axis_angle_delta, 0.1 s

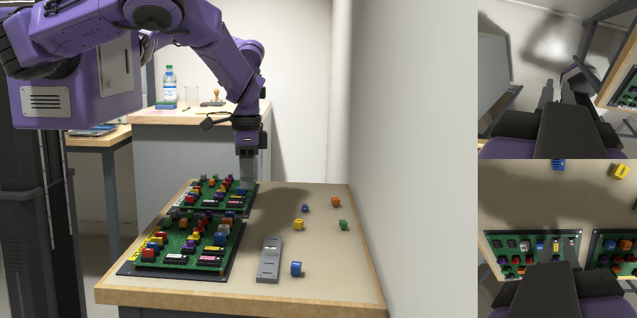R 441 -53 64, 1 0 -100, 17 -99 0, 24. L 402 365 127, 0 0 -100, 0 -100 0, 19. Base. Camera 560 -996 357, -14 96 -24, 99 14 -1

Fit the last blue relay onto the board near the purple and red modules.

right position: 3.0 -7.5 0.0; rotation: -0.01 0.00 1.00 18.4
left position: 0.0 -0.1 0.0; rotation: 1.00 -0.06 0.03 0.1
base: 0.0 0.0 0.0
